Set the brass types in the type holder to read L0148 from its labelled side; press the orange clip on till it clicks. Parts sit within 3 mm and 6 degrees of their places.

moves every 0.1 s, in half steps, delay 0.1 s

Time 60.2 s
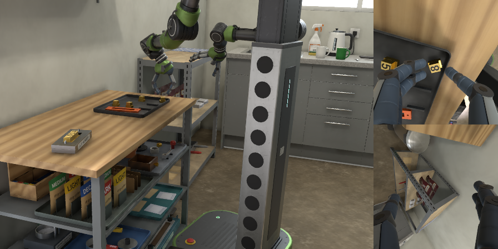C517 R524573758447564556418446483126t500425646i512574647m488574647e614519682 L474600720499600500599501488033t500526646i512475647m488476646e496520649

L498532496
hold
hold
hold
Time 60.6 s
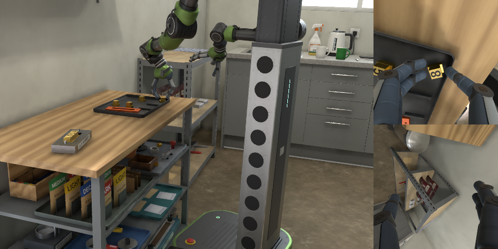C517 R524573758447564556418446483126t500425646i512574647m488574647e614519682 L474605720499600500599501488033t500525646i512475647m488476646e495518651

hold
L502504496
L502506496502500500500
hold
Lt500501500
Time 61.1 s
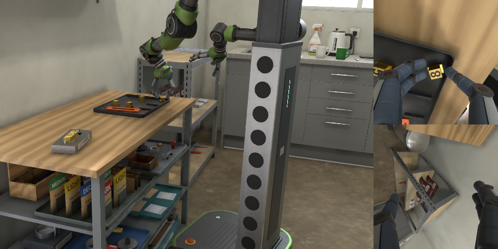C517 R524573758447564556418446483126t500425646i512574647m488574647e614519682 L474606720499600500599501488033t500525645i512475647m488476646e495518651

hold
hold
Lm500504501
Lt500496502m500508498
Lm500508498
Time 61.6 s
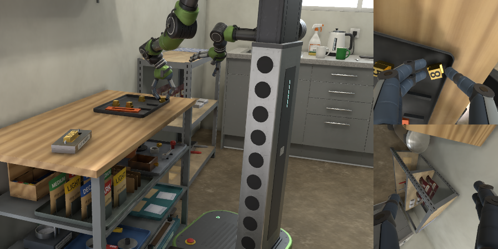C517 R524573758447564556418446483126t500425646i512574647m488574647e614519682 L474606720500600501599500488032t500525645i512475647m488476647e494518651

Lm500508497
Lm500507498
Lm500506499
Lm500506499
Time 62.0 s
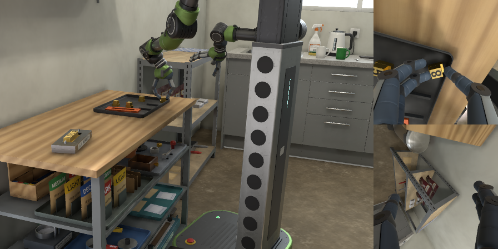C517 R524573758447563556418446483126t500425646i512574647m488574647e614519682 L474605720500600501599500488026t500523647i512475647m488486644e494518651

Lt500498500m500506499
Lm500506498
hold
hold
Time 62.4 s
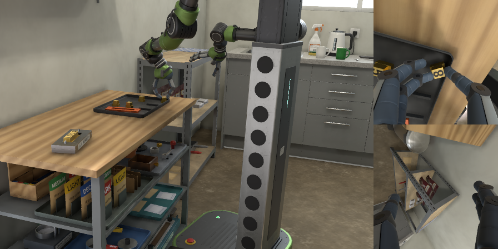C517 R524573758447564556418446483126t500425646i512574647m488574647e614519682 L474605720500600501599500488024t500523647i512475647m488490644e494518651

L500498496m500504499
L500484496
L498466492
L495452486500502502500
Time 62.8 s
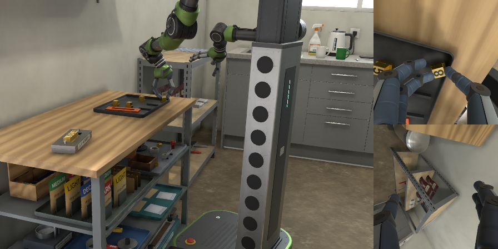C517 R524573758447564556418446483126t500425646i512574647m488574647e614520682 L474604720500600501599500488023t500523647i512475647m488492644e495519650

L488452465502502502500m500503499
L480464439504504504500
L466478410508506507500
L457488384513508511500
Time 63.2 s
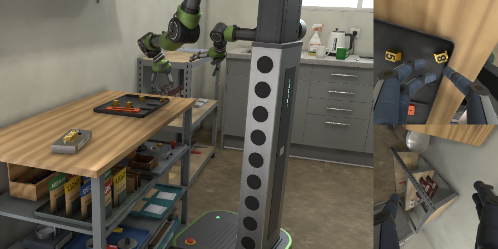C517 R524573758447564556418446483126t500425646i512574647m488574647e614519682 L471597714498600503599502486020t500521647i512475647m488495643e497522643

L450494367517508517500
L447496357519508521500
L447498355518508525500
L445498355512508525500
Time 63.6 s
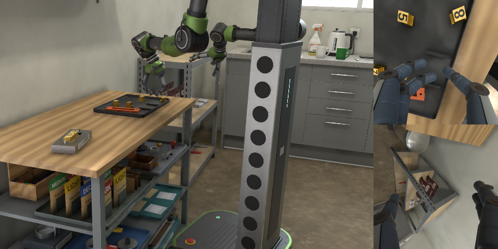C517 R524573758447564556418446483126t500425646i512574647m488574647e614519682 L462596692489599513598513482019t500521647i512475647m488495642e505529624

L445498355506508526500
L445498355500506524500
L445498357495506522500
L443498357491506521500
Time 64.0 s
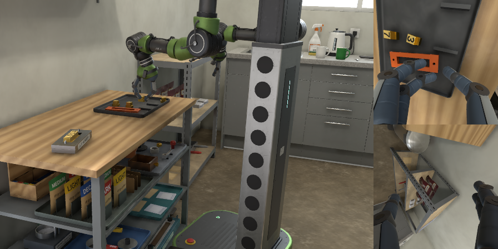C517 R524573758447564556418446483126t500425646i512574647m488574647e614519682 L452595667476595518594527479019t500521647i512475647m488495642e516531610

L443498357487506519500
L443498357485506517500
L443498357481506513500
L441498357479506509500
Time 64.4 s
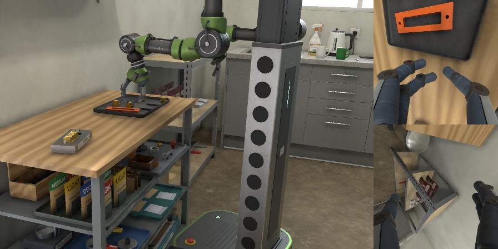C517 R524573758447564556418446483126t500425646i512574647m488574647e614519682 L442595643467593514590536474019t500521647i512475647m488495642e524530607

L441498357478506503500
L439498358480506501500
L439498358482506497500
L439498356482506493500
